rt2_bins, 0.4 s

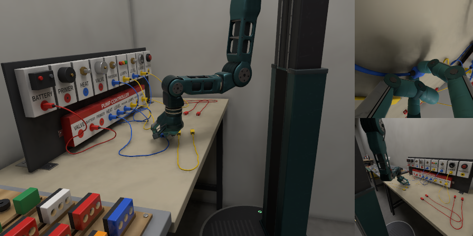R 399 37 10, 35 -61 -71, 35 -62 70, 23, tips 0 27 114, 14 8 151, -14 8 151. Base. Camera 312 963 372, 3 -95 -30, -100 -1 -5

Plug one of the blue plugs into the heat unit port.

0 128 128 157 128 128 128 242 128 128 128 128 128 128 128 128 128 128 128 128
